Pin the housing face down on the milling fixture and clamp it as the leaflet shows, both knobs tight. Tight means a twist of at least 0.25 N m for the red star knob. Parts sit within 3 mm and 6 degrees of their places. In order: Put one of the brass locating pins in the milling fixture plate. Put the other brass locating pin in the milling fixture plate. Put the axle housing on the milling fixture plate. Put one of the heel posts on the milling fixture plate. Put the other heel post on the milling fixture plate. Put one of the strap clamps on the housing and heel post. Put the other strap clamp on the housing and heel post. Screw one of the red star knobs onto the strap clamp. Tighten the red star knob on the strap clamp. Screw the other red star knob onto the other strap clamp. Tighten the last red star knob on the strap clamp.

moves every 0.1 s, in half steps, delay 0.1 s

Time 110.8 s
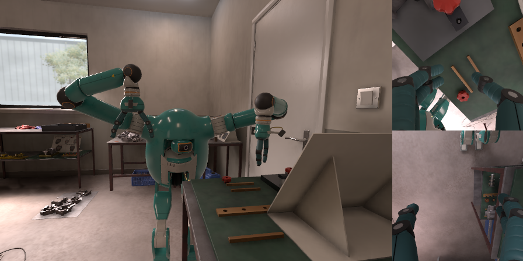C506 R436523436500600500599500514126t500425646i512574647m488574647e367487451 L562548435500600500447500415045t500532645i512469646m488469647e607497497

L407530532501548502500e483504459
L411536530500548500500e481506454
L414538529500546500500
L432540524501536502500
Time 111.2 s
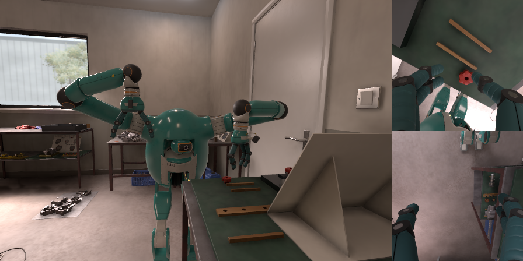C506 R436523436500600500599500514126t500425646i512574647m488574647e367487451 L542555442501600500420500440045t500532645i512469647m488469647e603497488

L453536517501524502500
L478522509
L494506502
hold
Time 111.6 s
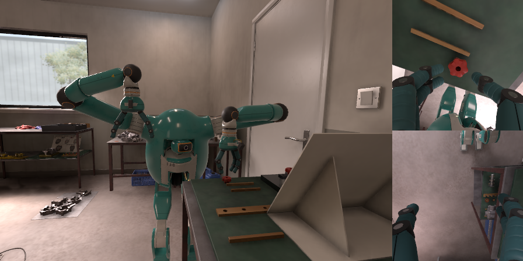C506 R436523436500600500599500514126t500425646i512574647m488574647e367487451 L533561445500600500412500453045t500532645i512469647m488469647e600500480

hold
L498518496
L496534495
L497536497
L499528498500502500500
